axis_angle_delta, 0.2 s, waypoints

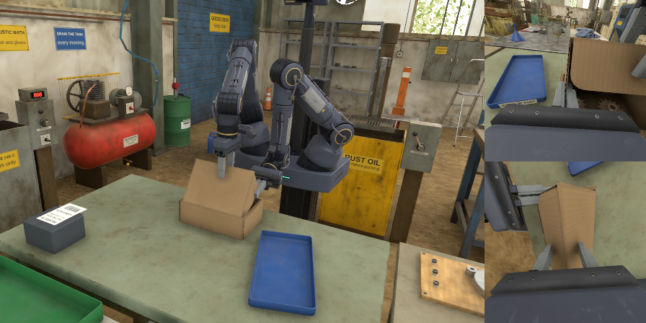R 509 -12 183, -1 0 -100, 99 12 -1, 51. L 478 85 120, 95 13 -27, 14 -99 1, 2. Base. Camera 1407 586 612, -81 -48 -34, -53 85 6

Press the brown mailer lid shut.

right position: 0.1 0.0 0.0; rotation: 0.52 -0.67 0.53 0.3; gripper: 4.2
left position: 0.0 0.0 0.0; rotation: -0.96 -0.08 -0.28 0.2; gripper: 0.0
base: 0.0 0.0 0.0
